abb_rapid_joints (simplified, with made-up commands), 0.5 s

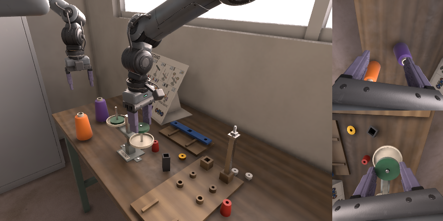R joints 79 17 -119 115 -64 -23 78, 289 -71 170, 0 0 -100, -96 -29 0, 51. L joints 78 79 -121 128 -55 -27 33, 243 360 184, -1 0 -100, 99 -13 0, 76. Torso joints 554. Base. Camera -9 -592 528, 54 70 -46, 80 -61 1
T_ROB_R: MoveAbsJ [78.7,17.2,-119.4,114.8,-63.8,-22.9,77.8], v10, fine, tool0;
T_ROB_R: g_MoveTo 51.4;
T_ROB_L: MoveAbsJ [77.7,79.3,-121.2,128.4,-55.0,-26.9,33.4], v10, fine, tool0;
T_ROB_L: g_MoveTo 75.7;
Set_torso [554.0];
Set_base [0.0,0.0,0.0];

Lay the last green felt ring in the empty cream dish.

T_ROB_R: MoveAbsJ [77.5,16.7,-120.6,113.0,-62.1,-23.8,76.3], v20, fine, tool0;
T_ROB_R: g_MoveTo 41.4;
T_ROB_L: MoveAbsJ [77.8,79.4,-121.1,128.5,-55.2,-26.8,33.5], v10, fine, tool0;
Set_torso [553.2];
